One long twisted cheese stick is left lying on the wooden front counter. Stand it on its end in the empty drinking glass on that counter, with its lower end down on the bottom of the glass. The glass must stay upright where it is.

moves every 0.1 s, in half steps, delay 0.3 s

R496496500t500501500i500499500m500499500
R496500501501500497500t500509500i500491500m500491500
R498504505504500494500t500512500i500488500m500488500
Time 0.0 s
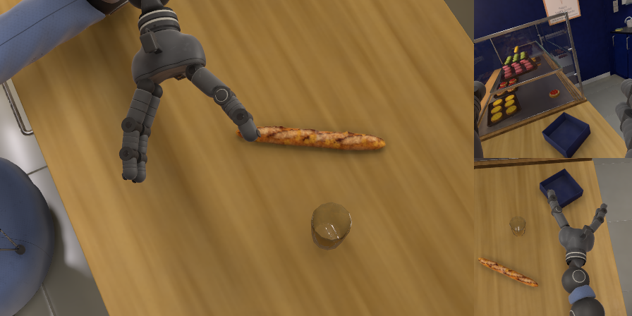C567 R477754362524513404407532481152t500408677i515590678m485590678e423837490

R503512512510500487500t500511500i500489500m500489500
R507520517516500481500t500509499i500490499m500490499
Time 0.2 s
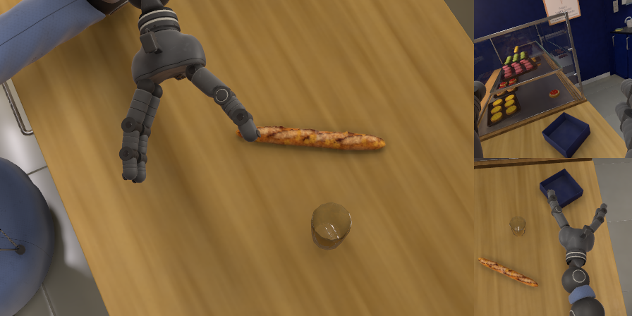C567 R477754362524513404407532482152t500409677i515589678m485589678e423836490

R509530522523498471500t500507499i500489499m500489499
R510538526530498467500t500506500i500489500m500489500
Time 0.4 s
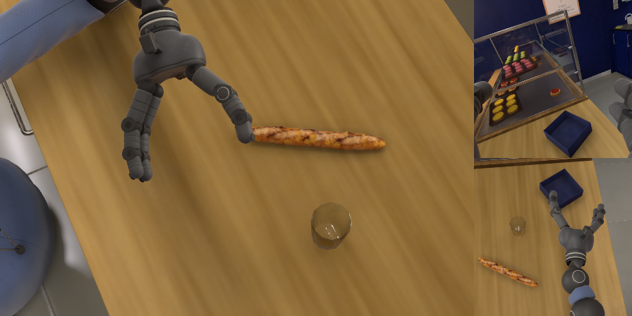C567 R478755363524515404409537483136t500420677i515578679m485578679e422836491

R512542530534498462500t500506500i500488500m500488500
R515544531537500464500t500507500i500488500m500488500
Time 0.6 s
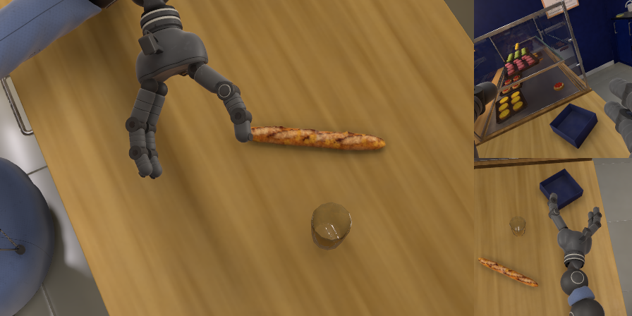C567 R479758365526518405411543485128t500423677i515574678m485574678e421835492

R514542529537500464500t500508500i500488500m500488500
R514542529536500466500t500508500i500488500m500488500
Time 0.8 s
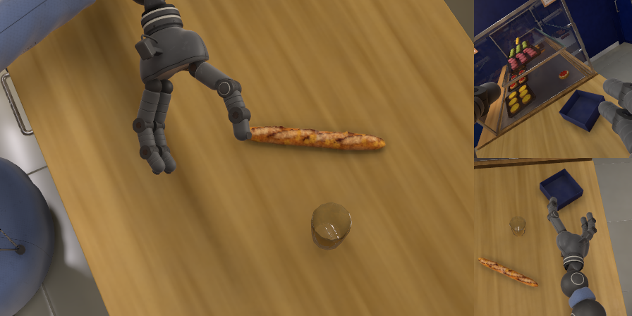C567 R481764369530527409420559491115t500428677i515565678m485565678e416829498

R514542529537500468500t500509500i500488500m500488500
R514542529539502467500t500509500i500488500m500488500
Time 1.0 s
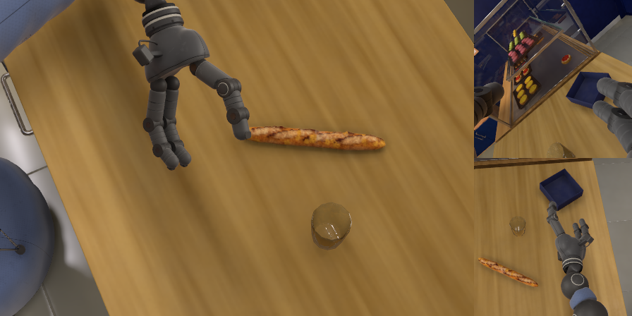C567 R483769372534535413429570500103t500433677i515558678m485558678e413824501

R511542528539502469500t500509500i500495500m500495500
R511542528540502471500t500509500i500495500m500495500
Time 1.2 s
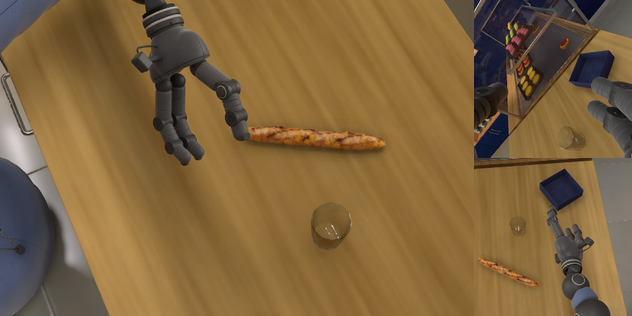C567 R484773374537539416436576507094t500436677i515553678m485553678e412823503

R513540527540502471500t500510500i500497500m500497500
R513540527543502472500t500511500
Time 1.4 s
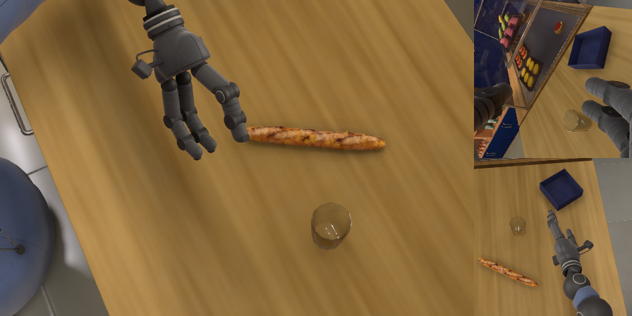C567 R487779378543547423447582522080t500443677i515545678m485545678e408816506

R513542527543504472500t500505499i500494499m500494499
R513542527542504475500t500503500i500499500m500499500e475444519
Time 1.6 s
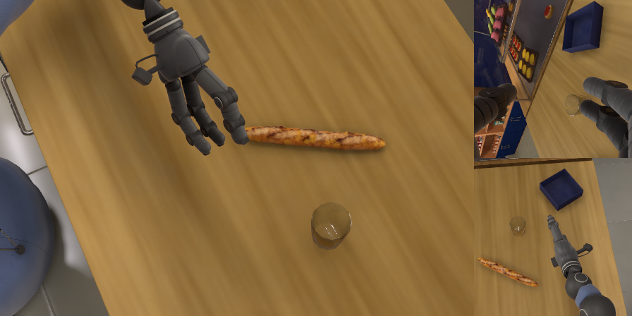C567 R488783380546552428454583531075t500447677i515544678m485544678e407814507

R513542527542504475500t500505500i500496500m500496500e468438522
R509540529544504476500t500512498i500492499m500492499
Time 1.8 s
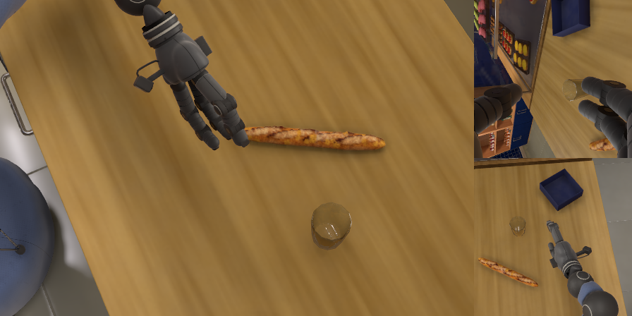C567 R490787383551557436463582544067t500454677i515543678m485543678e405810509

R511542528543504478500t500502500i500501500m500501500
R515546526543506478500
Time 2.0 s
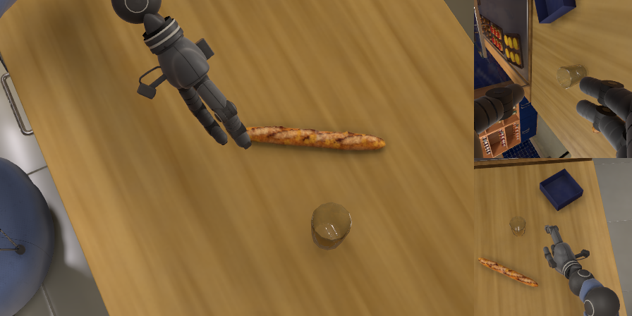C567 R492794387556562446474576559062t500455676i515540678m485540678e401801512

R515546526545506478500t500495501
R513544527546506479500
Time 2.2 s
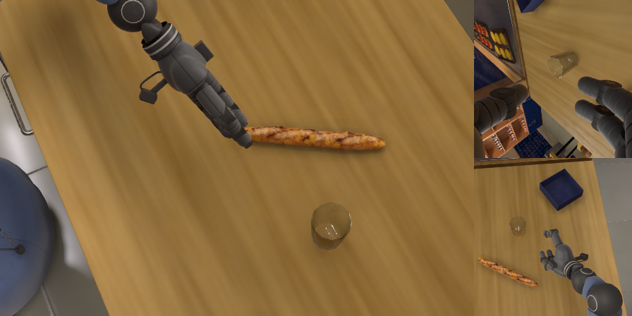C567 R493797390560564452479570568052t500462676i515536677m485536677e400799512

R513544527546506481500
R514546529546508481500e504472494
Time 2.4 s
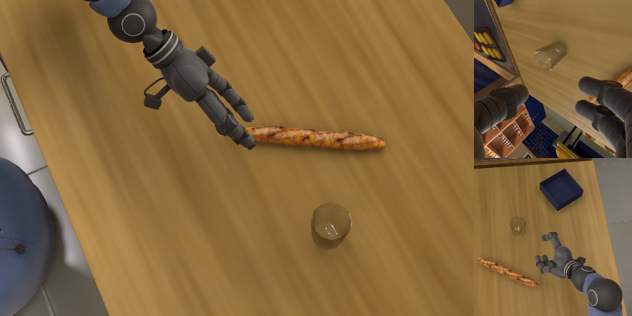C567 R496804393565566463488557581060t500458676i515540678m485540678e401796512

R514550529547508483500e501470497
R515548531548508485500e504462494
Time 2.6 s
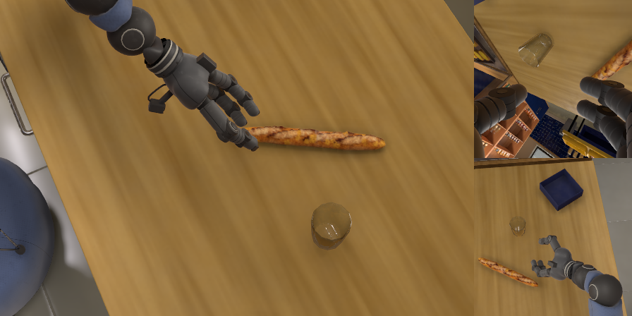C567 R498809397569567472494544590061t500458676i515541678m485541678e402794511

R516548530548510485500e505460491
R516552530549510487500e504460494
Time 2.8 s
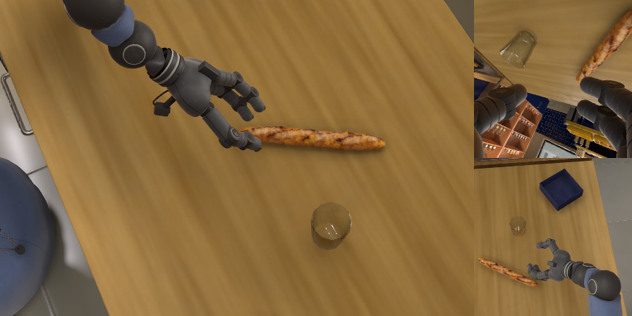C567 R500813399571567479498532595061t500457676i515541678m485541678e401792511

R514548529543510489500e500456494
R512540523536508492500e503454490
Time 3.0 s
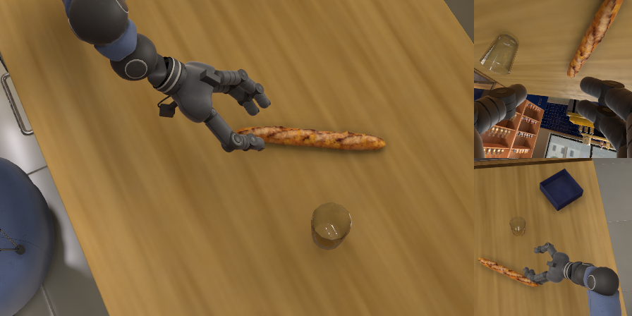C567 R502820403575565490504511599061t500457676i515541678m485541678e401786510

R506528519527506493500e501460491
R503518512517504495500e501472493
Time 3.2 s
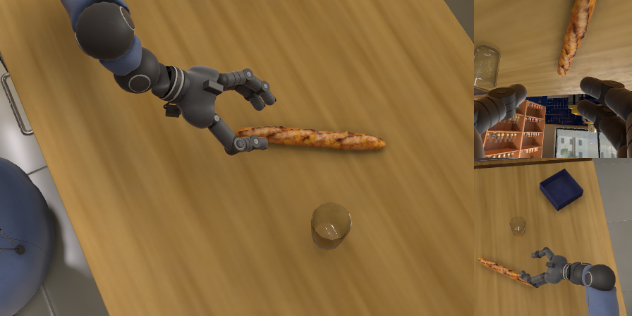C567 R504824406577564496507498600061t500457676i515541678m485541678e401784510

R501508508510502498500e502484495
Re503494497
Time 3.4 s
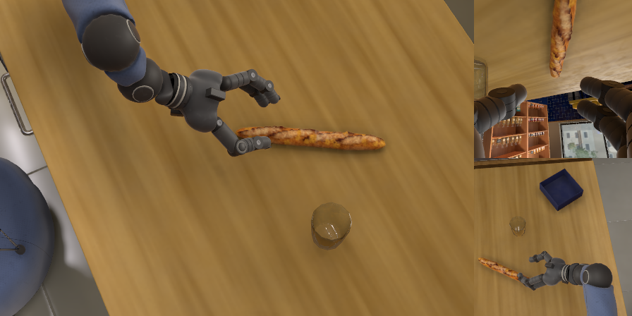C567 R505828408579562501509486599061t500457676i515541678m485541678e401779509

hold
hold
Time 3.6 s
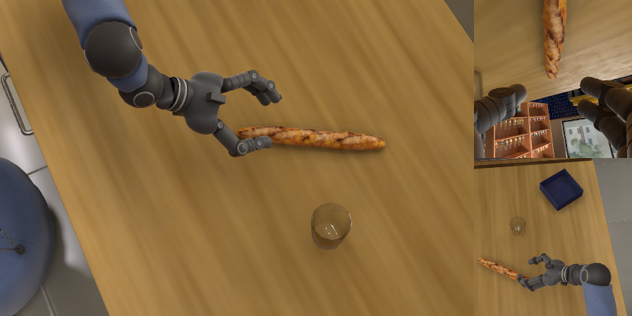C567 R506830410580560504511479597061t500457676i515541678m485541678e401774508

hold
hold
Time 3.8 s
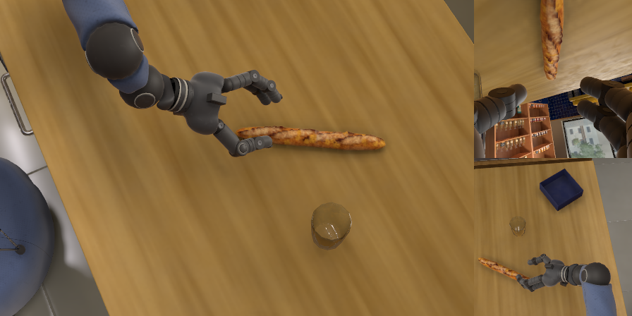C567 R506830410580560504511479597061t500457676i515541678m485541678e401773508

hold
R494494500
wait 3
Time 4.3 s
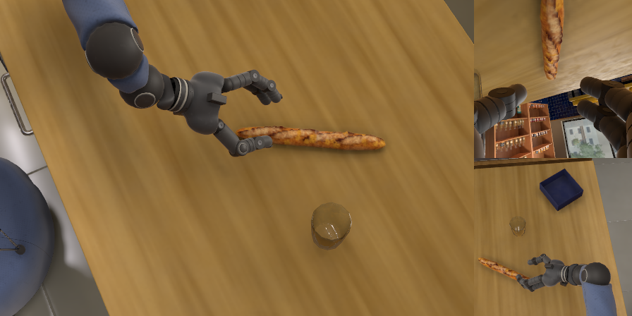C567 R506830410580560504511479597061t500457676i515541678m485541678e401773508

R504502499e504502499
R513508499e503494497
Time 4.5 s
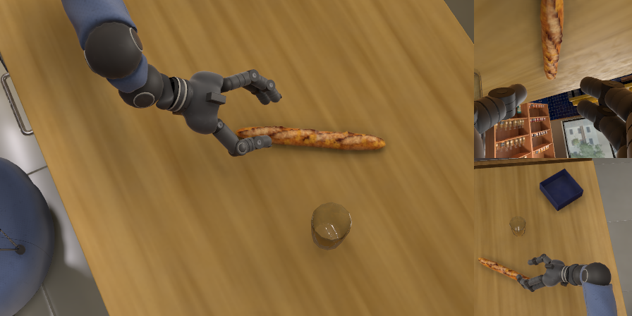C567 R506830410580560504511479597061t500457676i515541678m485541678e401773508

R529518501e507494495
R542528503e517516493
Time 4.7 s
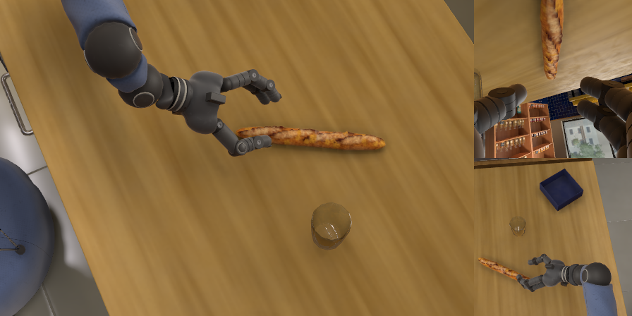C567 R506830410580560504511479597061t500457676i515541678m485541678e401773508

R555538502e523544497
R561546501
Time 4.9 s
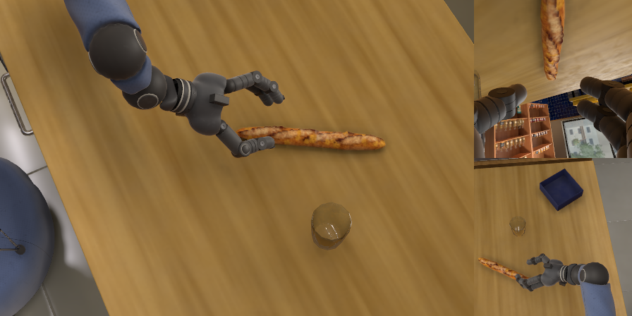C567 R508832410580560504511479597061t500457676i515541678m485541678e401772508

R557540503
R548536502
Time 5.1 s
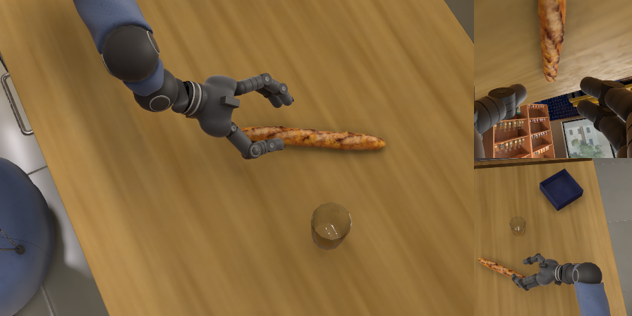C567 R513835410580560505510479597061t500457676i515541678m485541678e403772507

R533522502
R520512501
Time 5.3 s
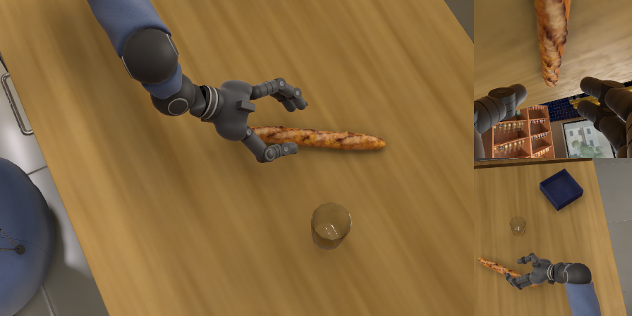C567 R522842410579561504511479597061t500457676i515541678m485541678e407780506

R506504500
hold
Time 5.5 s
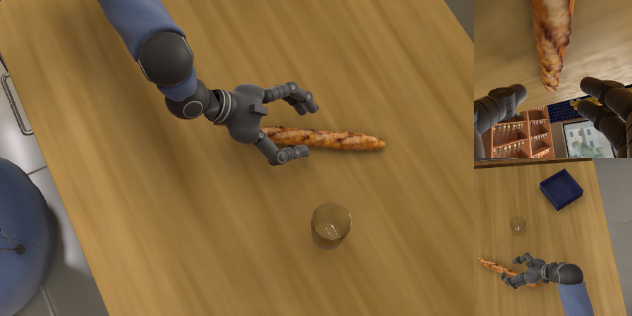C567 R526845411579561504511479597061t500457676i515541678m485541678e409783505

hold
hold
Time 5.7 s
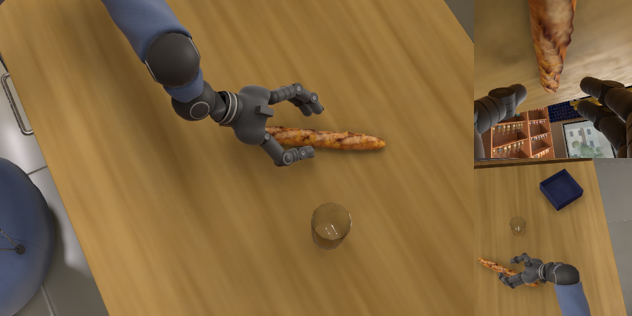C567 R527845411579561504511479597061t500457676i515541678m485541678e409784505

R500500500t500505500i500495500m500495500
R502504499
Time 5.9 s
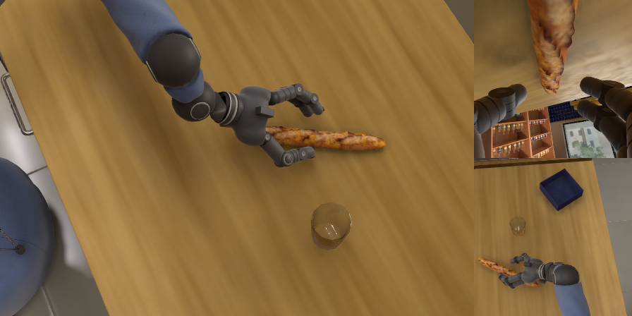C567 R527846411580560504511479597061t500457676i515541678m485541678e409785505

R506514500t500505500
R511522500499498498500t500505500i500495500m500495500
R511526500t500505500i500495500m500495500
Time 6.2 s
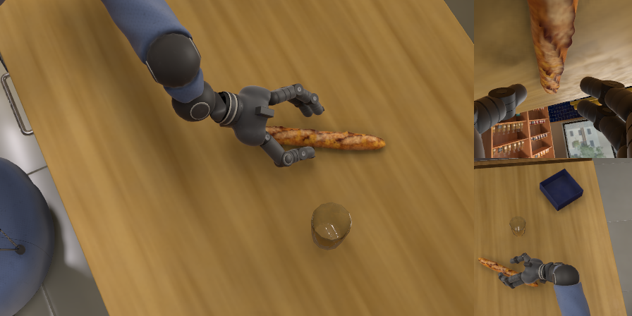C567 R527846411580560504511479597057t500459676i515539678m485539678e409785505

R506526500t500501500i500499500m500499500
R500518500t500503500i500498500m500498500
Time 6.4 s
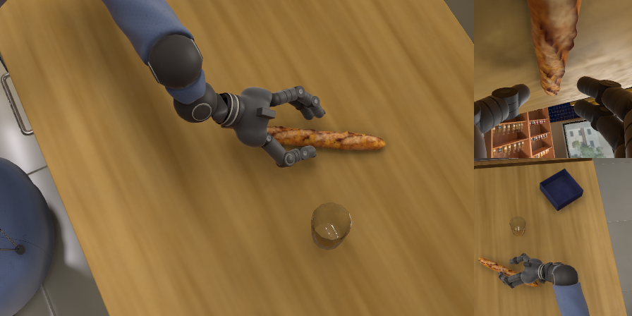C567 R528847411580560504511479597053t500462676i515537678m485537678e409786505

R498510501t500501500i500498500m500498500
Rt500503500
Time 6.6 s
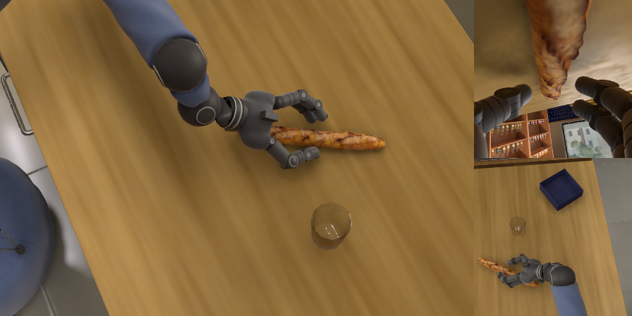C567 R530851411580560505510479597047t500465676i515534678m485534678e410789505

Rt500506499i500496499m500496499
Rt500508498i500494499m500494499
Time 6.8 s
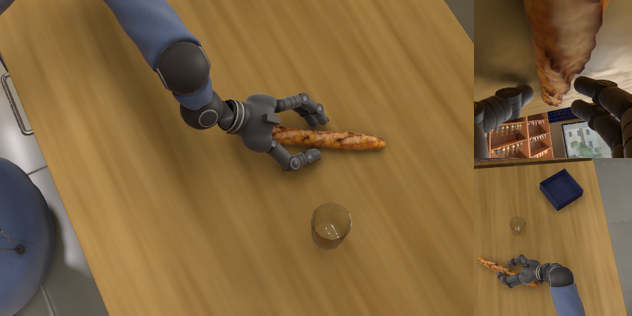C567 R530853411580560505510479597046t500465676i515534678m485534678e411791505

Rt500499500i500500501m500500501
R498498501500500500500t500501501i500498501m500498501
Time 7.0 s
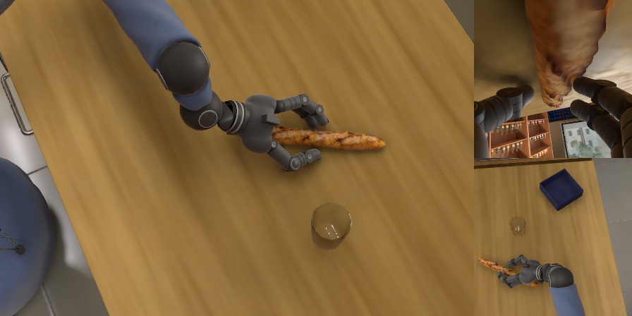C567 R530854411580560505510480597042t500467676i515532678m485532678e410792505

Rt500502502i500492501m500492501
Ri500495500m500495500
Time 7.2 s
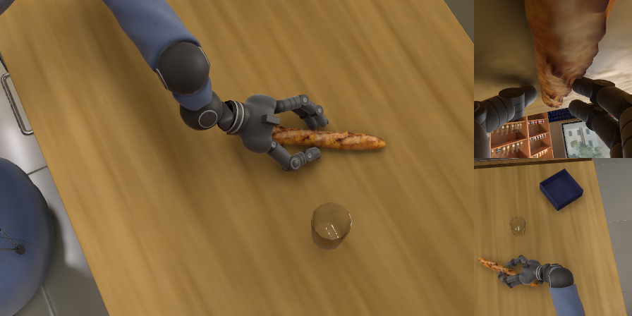C567 R530854411580560505510480597036t500471676i515530677m485530677e410792505

Rt500504501i500494500m500494500
R497498499t500501499i500498499m500499499
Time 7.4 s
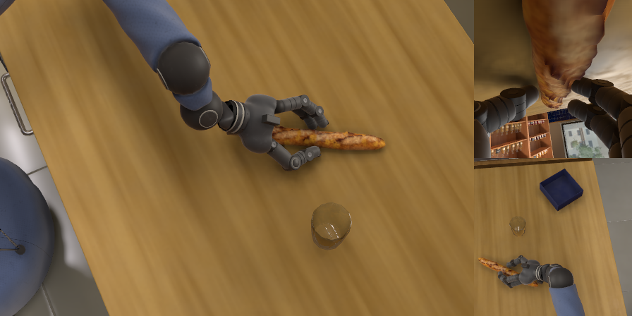C567 R530854411580560504510480597035t500471676i515529678m485529678e410792505

Rt500504498i500495498m500497499
Rt500506497i500493497m500496498
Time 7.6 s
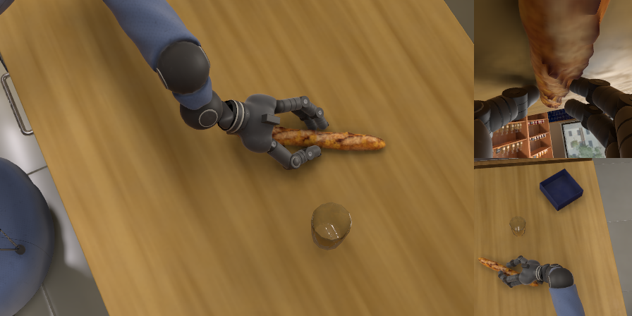C567 R530854411580560505510480597030t500473677i515526679m485524678e410792505

Rt500507498i500492498m500495499
hold
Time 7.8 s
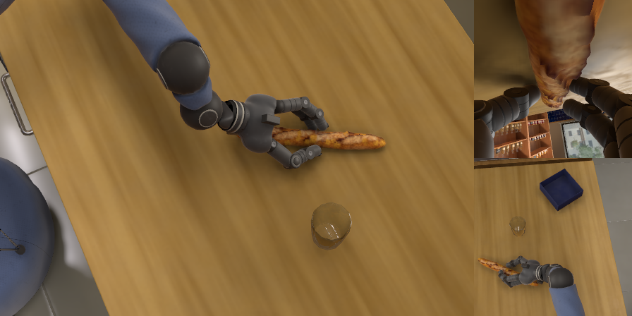C567 R530854411580560505510480597028t500474677i515526679m485523678e410792505

Ri500492498
Ri500491498m500497499
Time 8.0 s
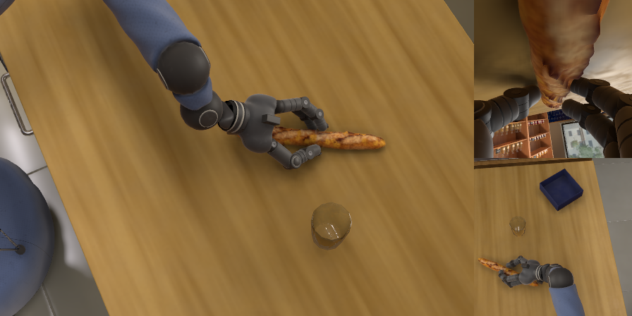C567 R530854411580560505510479597025t500475676i515526678m485521677e410792505

Rt500506499
Rm500496499
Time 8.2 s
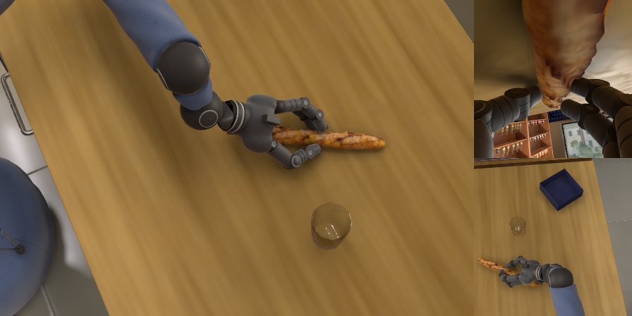C567 R530854411580560505510479597024t500476676i515526678m485520677e410792505

hold
hold
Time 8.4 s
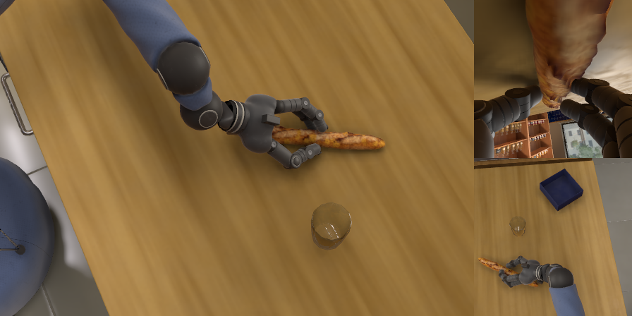C567 R530854411580560505510479597024t500476676i515525678m485520677e410792505

R497492499
R497482499t500506498i500490498m500496499
R497466499t500505498i500492498m500497499
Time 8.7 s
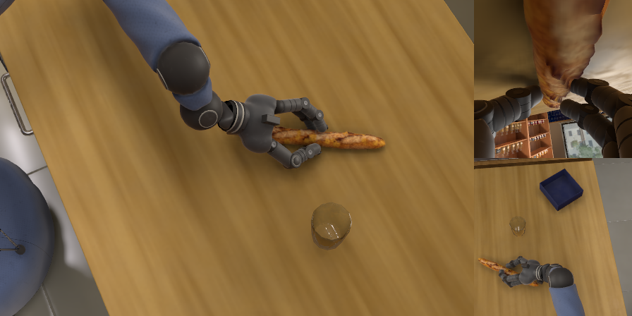C567 R530854411580560505510479597023t500477676i515525678m485520677e410792505

R496452501t500504499i500494499m500498500
R496444501m500499500
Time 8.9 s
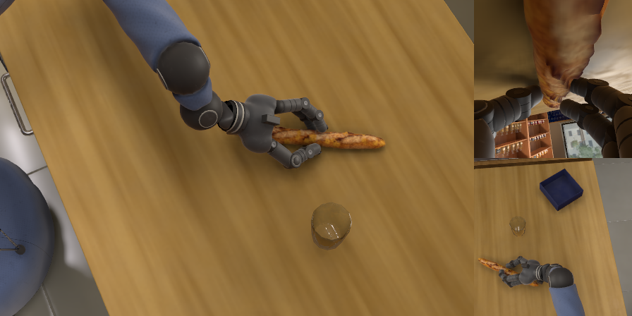C567 R530854411580560505510479597023t500477676i515524678m485519677e410792505

R496448501
R497460499i500494498
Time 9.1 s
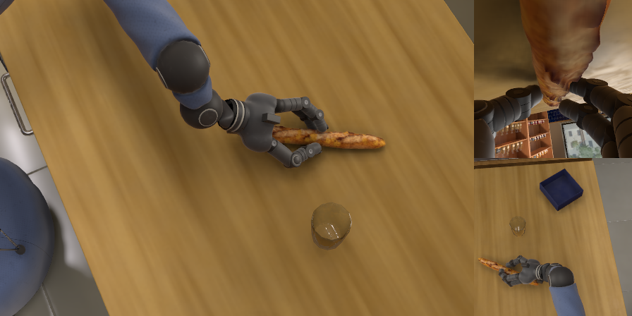C567 R530850411580560505510480597022t500476676i515524678m485518677e410788505

R499474498
R498486501
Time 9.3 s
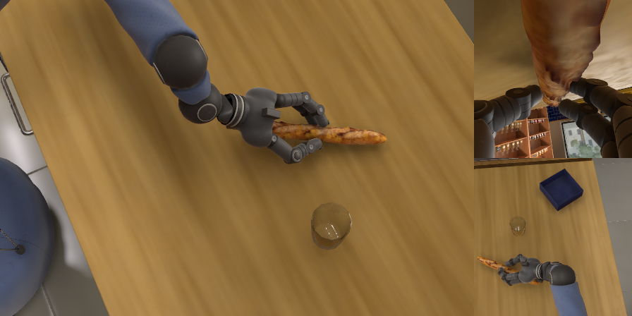C567 R530846411580560504510480597022t500476676i515524679m485518677e410786505

hold
hold
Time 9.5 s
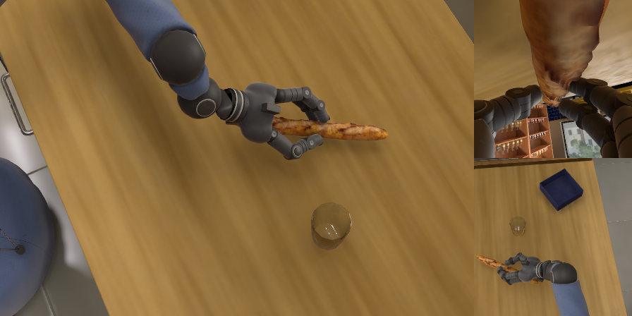C567 R530842411580560504510480597022t500476677i515524679m485518677e410783504

hold
R497492499496496500500
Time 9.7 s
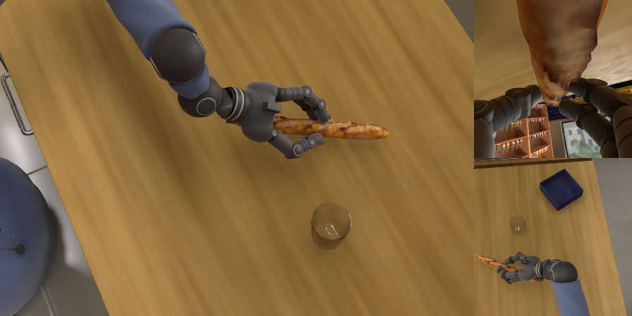C567 R530840411580560504510480597022t500476677i515524679m485518677e410782504

R497486499491492499500
R497476499483486500500
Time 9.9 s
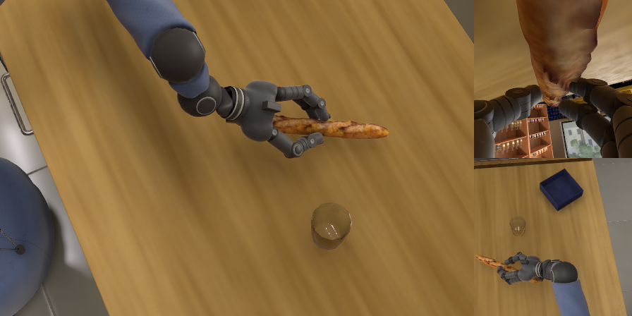C567 R530840411580560505510480597022t500476677i515524679m485518677e410782504

R497468497474478500500
R497460493465470499500
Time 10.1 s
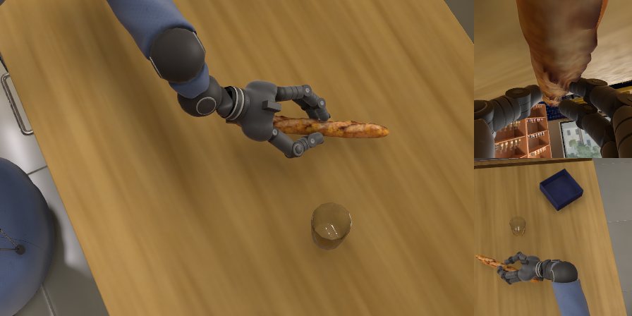C567 R530840411580560505507483598022t500476677i515524678m485518677e410782504

R497454486461464499500t500506498i500493498m500498499e523464476
R497452482458460497500t500507498e521424466
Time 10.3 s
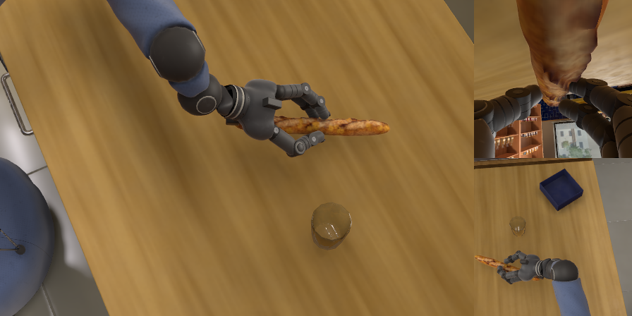C567 R530837410579560505500492600022t500476677i515524679m485518677e411780503

R497452477456460498500i500492498m500497499e514398460
R497454475456460498500t500508498e511398457
